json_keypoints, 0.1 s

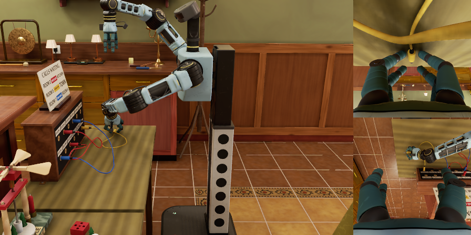R 470 -55 479, 0 0 -100, 0 100 0, 112, tips 19 -66 131, 19 66 131, -19 66 131, -19 -66 131. L 478 -83 26, 1 -62 -79, 100 2 0, 22, tips 19 19 131, 19 -19 131, -19 -19 131, -19 19 131. Base. Camera 165 1859 749, -2 -95 -32, -100 2 1
{"right": {"points": [470.6, -54.6, 598.6, 470.5, -120.7, 478.7, 470.4, 11.0, 478.5], "thumb": [18.6, -65.8, 131.2], "index": [18.6, 65.7, 131.2], "middle": [-18.6, 65.7, 131.2], "ring": [-18.6, -65.7, 131.2]}, "left": {"points": [476.5, -8.8, 120.3, 499.2, -82.6, 26.0, 457.2, -83.4, 25.9], "thumb": [18.5, 19.3, 131.2], "index": [18.6, -19.0, 130.9], "middle": [-18.6, -19.3, 131.1], "ring": [-18.6, 19.2, 131.1]}, "base": [0.0, 0.0, 0.000]}

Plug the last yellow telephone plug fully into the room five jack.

{"right": {"points": [471.3, -54.5, 598.5, 471.1, -120.6, 478.7, 471.0, 11.1, 478.4]}, "left": {"points": [476.5, -8.5, 117.6, 499.0, -82.2, 23.2, 456.8, -82.9, 23.1], "thumb": [18.4, 17.8, 131.1], "index": [18.6, -17.5, 131.2], "middle": [-18.6, -16.9, 131.1], "ring": [-18.6, 16.8, 131.1]}, "base": [0.1, 0.0, 0.000]}
